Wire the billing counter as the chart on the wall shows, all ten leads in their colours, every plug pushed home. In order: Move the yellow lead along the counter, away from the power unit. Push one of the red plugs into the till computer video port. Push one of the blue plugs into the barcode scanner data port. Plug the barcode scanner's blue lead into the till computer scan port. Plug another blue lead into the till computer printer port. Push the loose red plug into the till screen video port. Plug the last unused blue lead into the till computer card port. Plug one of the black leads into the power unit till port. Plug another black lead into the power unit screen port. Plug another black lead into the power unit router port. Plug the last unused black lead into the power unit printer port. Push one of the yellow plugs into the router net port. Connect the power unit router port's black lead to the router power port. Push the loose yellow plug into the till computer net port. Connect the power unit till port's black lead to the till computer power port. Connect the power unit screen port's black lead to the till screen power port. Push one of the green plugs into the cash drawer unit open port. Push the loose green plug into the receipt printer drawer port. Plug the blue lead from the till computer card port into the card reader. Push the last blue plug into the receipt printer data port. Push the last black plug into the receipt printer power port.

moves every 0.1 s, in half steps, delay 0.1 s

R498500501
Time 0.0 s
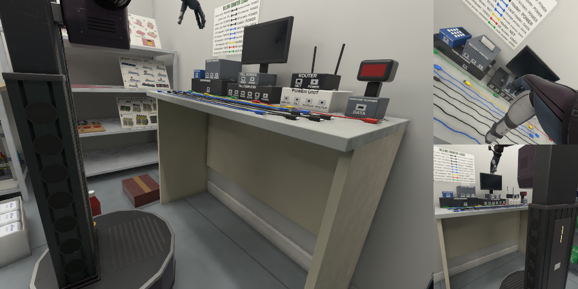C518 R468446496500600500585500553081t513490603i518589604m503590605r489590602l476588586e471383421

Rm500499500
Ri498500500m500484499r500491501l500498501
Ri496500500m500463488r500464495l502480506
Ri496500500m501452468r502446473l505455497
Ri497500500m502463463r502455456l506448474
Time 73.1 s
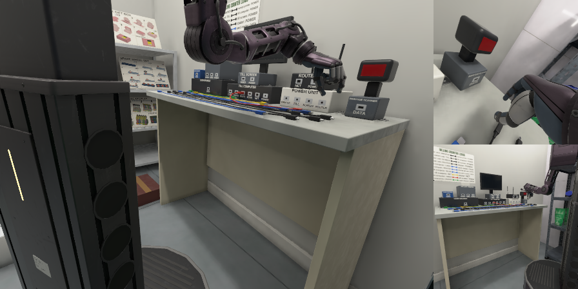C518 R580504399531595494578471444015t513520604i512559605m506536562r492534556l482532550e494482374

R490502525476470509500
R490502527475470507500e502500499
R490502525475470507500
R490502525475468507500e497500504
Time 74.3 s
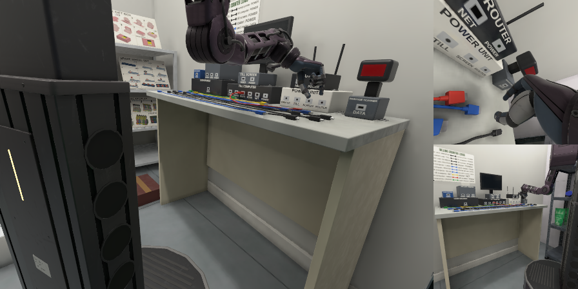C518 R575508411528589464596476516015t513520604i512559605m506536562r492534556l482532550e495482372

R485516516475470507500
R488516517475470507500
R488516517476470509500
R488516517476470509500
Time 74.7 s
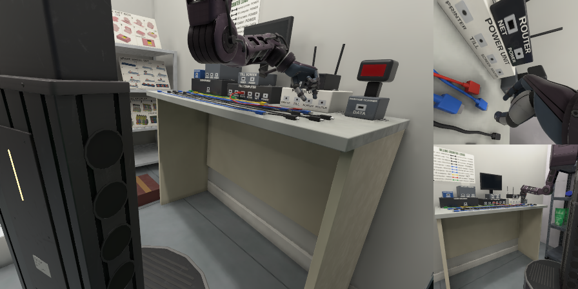C518 R572511414532583455591486539015t513520604i512559605m506536562r492534556l482532550e497482370

R485516516476470509500
R487514515477470507500
R488510512483476506500
R493506508488484503500
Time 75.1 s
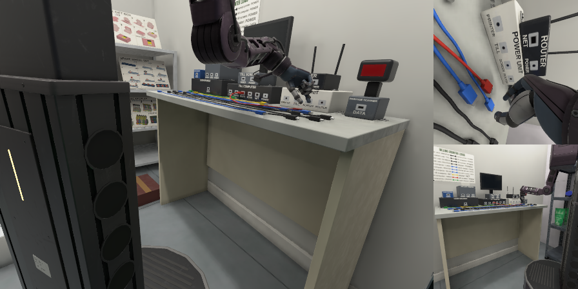C518 R570514417538578449582497557015t513520604i512559605m506536562r492534556l482532550e498482369

R495504504493492503500
hold
hold
hold
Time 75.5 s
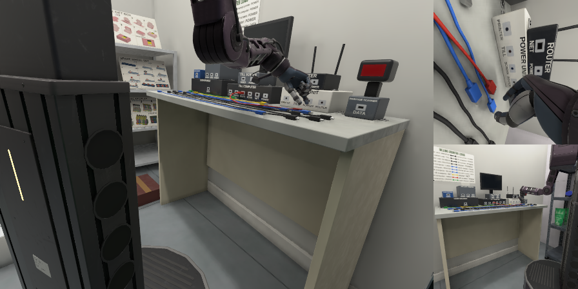C518 R570514417538577448580500560015t513520604i512559605m506536562r492534556l482532550e499482369

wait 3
R500506500
R502516499
R505524496500502500500
R505530496
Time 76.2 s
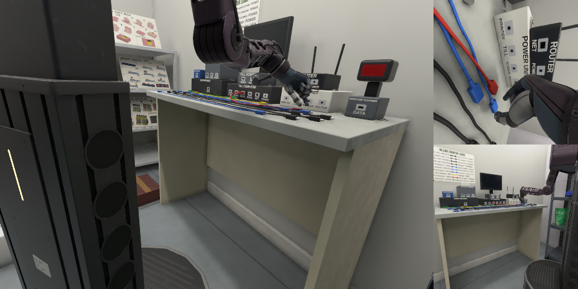C518 R571517417538577448580500559015t513520604i512559605m506536562r492534556l482532550e499482369

R503524496502502499500
R501516497
R499508498
hold
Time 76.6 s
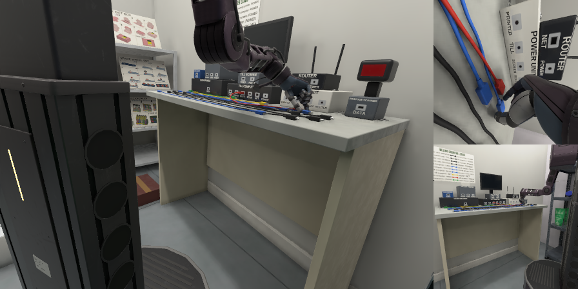C518 R571520416538577448581500559015t513520604i512559605m506536562r492534556l482532550e499482369

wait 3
Rt500504500i500495500
hold
hold
Rt500504500i501495500
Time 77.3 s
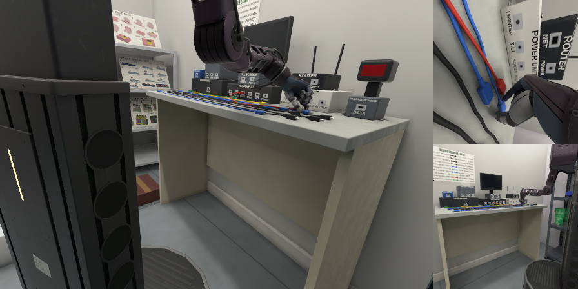C518 R571521416538577448581500559011t512522604i512556605m506536562r492534556l482532550e500482368

Ri500495500
Rt500503500
Rt500499500i500499500
Rt501506498i501493497m500500499r500500499l500501499
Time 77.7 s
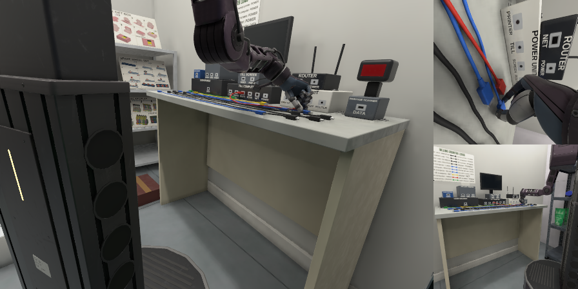C518 R571521416538577448581500559007t512525604i513552606m506536562r492534556l482532550e499482368

Rt501513496i502486495m500500497r500500497l500500498
Rt502518494i503483493
R498494501t501512497i502490497m500500497l501500498
R498486501t501507498i501495498m500500497r500500498l501501498
